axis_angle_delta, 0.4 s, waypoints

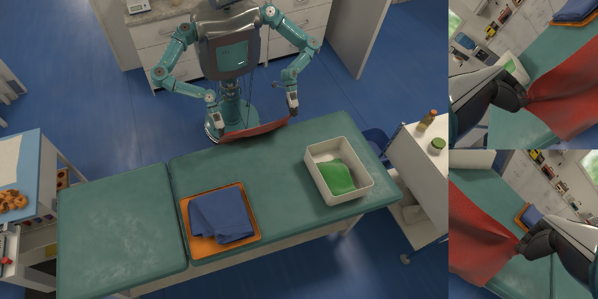R 553 -203 870, 5 0 -100, 100 0 5, 0, tips 21 45 121, 16 59 125, 4 54 124. L 556 211 875, 5 0 -100, -100 0 -5, 0, tips 10 -43 122, 17 -57 125, 4 -57 125. Base. Camera 1550 -379 2253, -54 10 -84, 28 96 -7

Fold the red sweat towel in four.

right position: 3.4 0.0 -1.2; rotation: -0.10 -0.99 -0.02 2.0; gripper: 0.0; thumb: -0.2 2.2 -1.1; index: 0.4 -2.3 -1.0; middle: 0.0 -0.7 -0.4
left position: 3.6 0.1 -1.3; rotation: -0.03 -1.00 -0.02 2.0; gripper: 0.0; thumb: 0.9 -2.5 -1.2; index: 0.3 1.9 -0.8; middle: 0.1 0.9 -0.5
base: 0.0 0.0 0.0
